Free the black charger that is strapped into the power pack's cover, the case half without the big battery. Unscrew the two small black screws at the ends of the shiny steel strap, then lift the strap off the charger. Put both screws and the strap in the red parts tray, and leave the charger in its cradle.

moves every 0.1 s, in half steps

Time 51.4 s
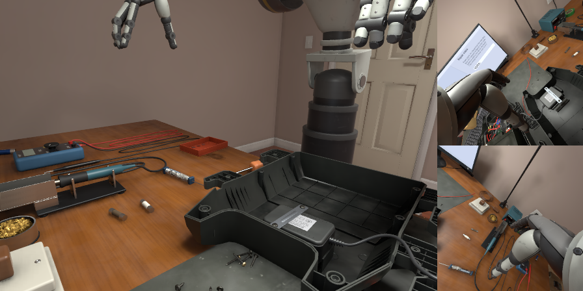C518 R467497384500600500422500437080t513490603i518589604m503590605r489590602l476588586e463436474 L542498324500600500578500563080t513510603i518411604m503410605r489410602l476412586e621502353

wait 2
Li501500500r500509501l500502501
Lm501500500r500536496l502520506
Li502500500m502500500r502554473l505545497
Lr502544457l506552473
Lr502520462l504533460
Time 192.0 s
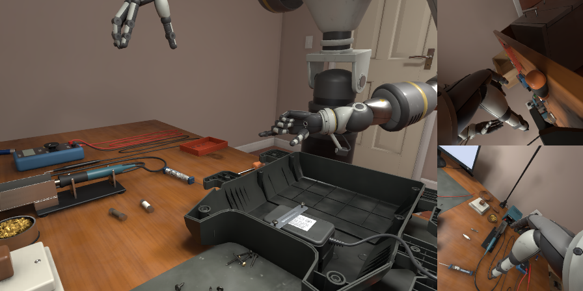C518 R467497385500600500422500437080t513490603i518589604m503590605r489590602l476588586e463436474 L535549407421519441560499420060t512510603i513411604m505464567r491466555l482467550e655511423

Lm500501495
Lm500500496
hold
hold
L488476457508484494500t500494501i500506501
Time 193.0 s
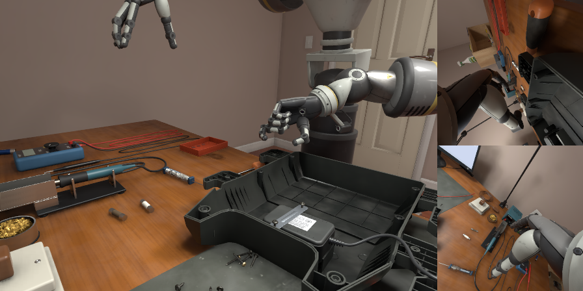C518 R467497385500600500422500437080t513490603i518589604m503590605r489590602l476588586e463436474 L528542375456553428583493444032t513492594i513430594m505464563r491466555l482467550e644512379

L479492386538480449500t501490495i501509496
L483492395539486451500t501490498i501509499
L488492404540492454500t500496499i500504499m500500499
L488492410545498459500t500501500i500501500m500499500e440454431
L488492410549504463500t500499500i500501500e442470452
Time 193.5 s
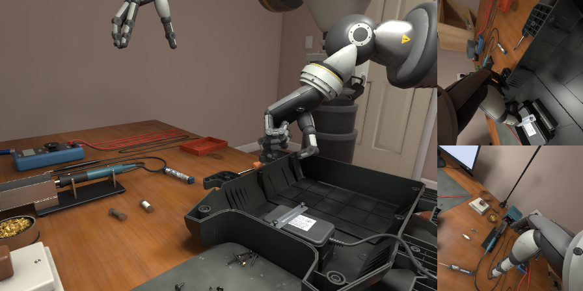C518 R467497384500600500422500437080t513490603i518589604m503590605r489590602l476588586e463436474 L525541348492587452581477445020t514484591i514439591m505463562r491466555l482467550e625499352

L486494411557512471500t500499500e437480466
L486498416563518479500i500501500e429484472
L488508428557522490500t500495498i501506498m500501499r500500499l500500499
L492524446547520500500t500499500i500501500m500501500r500501500l500499500
L498542472526510503500t500496499i500503499m500500499l500500499
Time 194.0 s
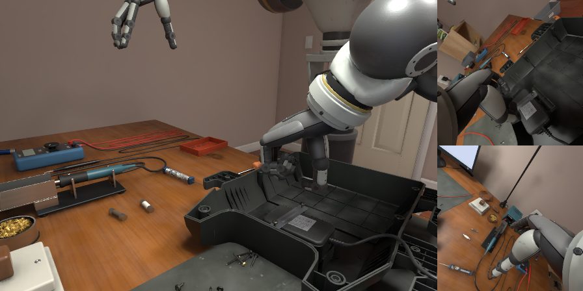C518 R467497384500600500422500437080t513490603i518589604m503590605r489590602l476588586e463436474 L523544331501600496568497427014t514480590i514443590m505464562r491466555l482467550e607496345

L500548491t500501501i499497501m500500501l500500501
L502532499
Lr500499500
Li500499500
hold
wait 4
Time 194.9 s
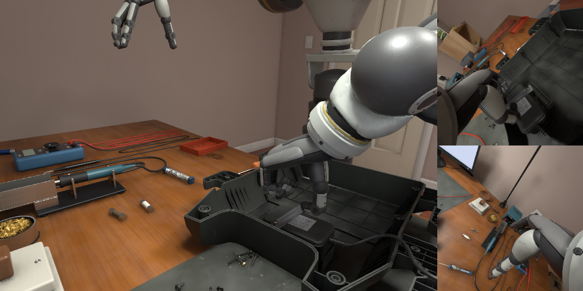C518 R467497385500600500422500437080t513490603i518589604m503590605r489590602l476588586e463436474 L523550330500600500568500426016t514481591i514440591m505464563r491466555l482467550e604498347

L501510502
L501522502
L501524502
L500518500
L500514500
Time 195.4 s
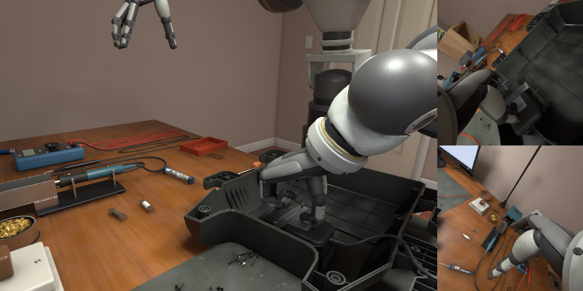C518 R467497385500600500422500437080t513490603i518589604m503590605r489590602l476588586e463436474 L523555331500600500568500426016t514481591i514440591m505464563r491466555l482467550e604499348

L500510500
L500506500
Li500500501
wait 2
L500504500t501497500i500503501
Lt501495500i500504501
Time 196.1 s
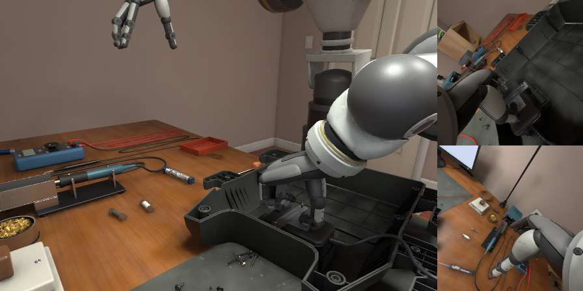C518 R467497385500600500422500437080t513490603i518589604m503590605r489590602l476588586e463436474 L523555331499600500568500426014t514480590i514442591m505464563r491466555l482467550e603499348

Li500504501
Li500504501
Li500504501
Lt500499500i501504501
Lt500498500i501504501
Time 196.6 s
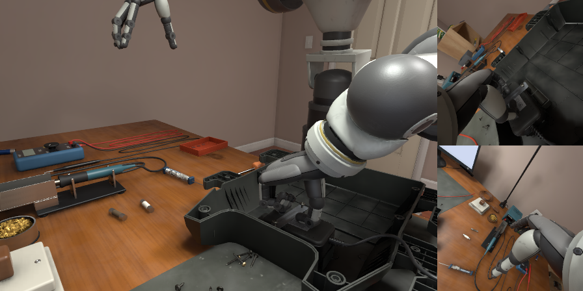C518 R467497385500600500422500437080t513490603i518589604m503590605r489590602l476588586e463436474 L523555331499600500568500426007t515475590i515448591m505464563r491466555l482467550e603499348

Lt500497500i501504501
Lt500497500i500504500
Lt500497500i499499500
Lt500497500
Lt500501500i500502500m500500499l500500499
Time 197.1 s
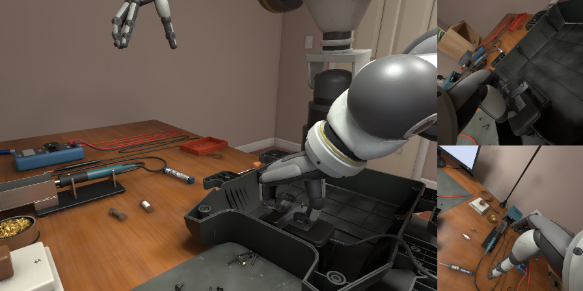C518 R467497385500600500422500437080t513490603i518589604m503590605r489590602l476588586e463436474 L523555331500600500568500426003t515472590i515449591m505464563r491466555l482467550e603499348

Lt501499499i501505499m500500497r500500498l500500498
Ll501500498
Lt501497499i501505499m500500497r500500498l501500498
Lt500496499m500500497r500500498l501500498
Lr500500498
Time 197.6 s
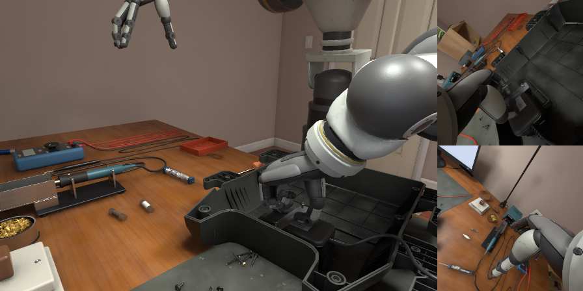C518 R467497385500600500422500437080t513490603i518589604m503590605r489590602l476588586e463436474 L523555331499600500568500426003t515473590i516451591m505463558r492466553l482467547e603499348

Lt500496498m500500497r500500498l500500498
hold
L502502499m500500497r500500498l500500498
L502496499
L502492499
L500488500m500499499r500499498l500499499
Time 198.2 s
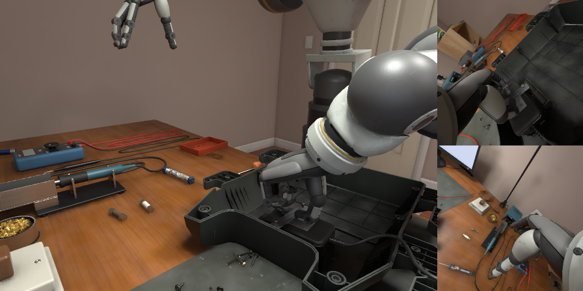C518 R467497384500600500422500437080t513490603i518589604m503590605r489590602l476588586e463436474 L523554331500600500568500426003t515473590i516451592m505463554r492466550l482467545e604499348

L500488500
L499486498
L499484498
L500482500
L501488502
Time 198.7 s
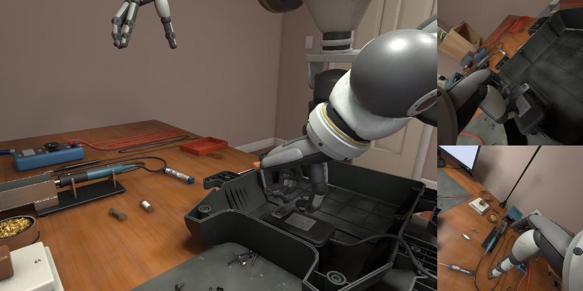C518 R467497385500600500422500437080t513490603i518589604m503590605r489590602l476588586e463436474 L523551330500600499568500426004t515473590i516451592m505462554r492465548l482466544e604498347

L500494500
hold
L500500500
hold
L499490507
L495470518
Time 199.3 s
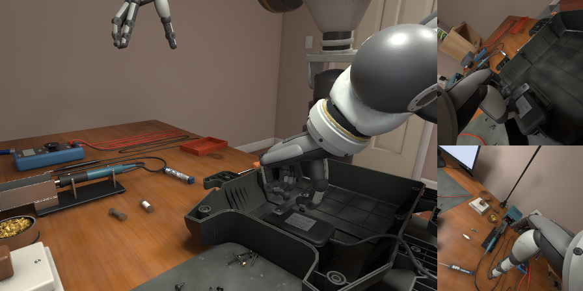C518 R467497385500600500422500437080t513490603i518589604m503590605r489590602l476588586e463436474 L523549331500600500568500426004t515473590i516451592m505462554r492465548l482466544e605498347

L489458536
L482456560
L476468580499500498500
L472486595499498498500
L468498606499498498500
